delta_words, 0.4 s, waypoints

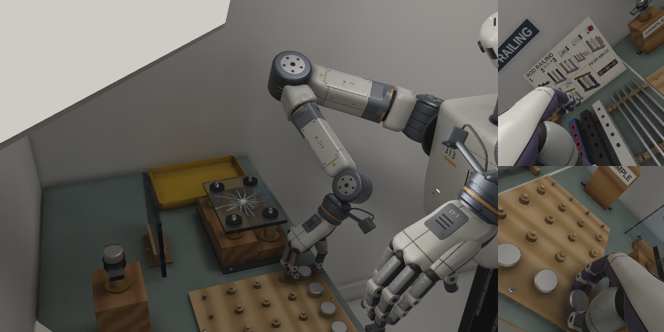R 130 772 861, 0 100 0, -95 0 -32, 28, tips 16 25 124, 24 67 125, 6 68 125, -10 43 56, -22 42 51. L 209 459 470, 0 100 0, 96 0 30, 96, tips 15 12 123, 21 -106 124, 4 -106 125, -13 -107 122, -28 -104 102. Base. Camera 1596, 0 50 87, 100 0 0

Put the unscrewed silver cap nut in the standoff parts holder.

R up 1 open 16t499493500i500509500m500508500r500499504l501498505 L right 0 B500500500
